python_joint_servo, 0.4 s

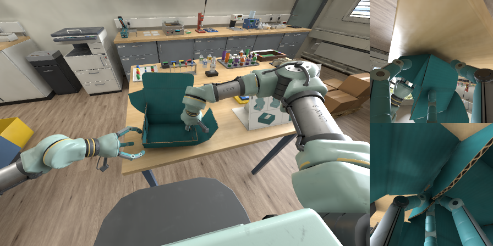R joints 99 31 -108 113 -135 87 154, 525 -122 47, 35 -2 -94, 5 100 0, 0, tips 0 -10 145, 3 4 145, -7 2 145. L joints 53 63 -65 131 -125 47 129, 447 129 70, 41 -70 -58, 41 71 -57, 83, tips 0 50 147, 44 -25 147, -42 -22 146. Torso joints 326. Base. Head -11 46. Camera 103 -13 512, 68 -14 -72, -19 -98 0
right.servo_j([1.726, 0.540, -1.883, 1.971, -2.355, 1.525, 2.684])
right.gripper.move(0.000)
right.move_thumb(0.000, -0.010, 0.145)
right.move_index(0.003, 0.004, 0.145)
right.move_middle(-0.007, 0.002, 0.145)
left.servo_j([0.933, 1.098, -1.127, 2.291, -2.175, 0.822, 2.251])
left.gripper.move(0.083)
left.move_thumb(0.000, 0.050, 0.147)
left.move_index(0.044, -0.025, 0.147)
left.move_middle(-0.042, -0.022, 0.146)
torso.move(0.326)
base.move(0.000, 0.000, 0.000)
head.move(-0.195, 0.799)

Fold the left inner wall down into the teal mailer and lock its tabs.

right.servo_j([1.715, 0.540, -1.886, 1.965, -2.353, 1.518, 2.681])
right.gripper.move(0.019)
right.move_thumb(0.000, 0.009, 0.134)
right.move_index(-0.019, -0.011, 0.126)
right.move_middle(0.018, -0.010, 0.127)
left.servo_j([0.998, 1.048, -1.149, 2.237, -2.102, 0.865, 2.136])
left.gripper.move(0.070)
left.move_thumb(0.000, 0.043, 0.146)
left.move_index(0.036, -0.020, 0.146)
left.move_middle(-0.035, -0.020, 0.146)
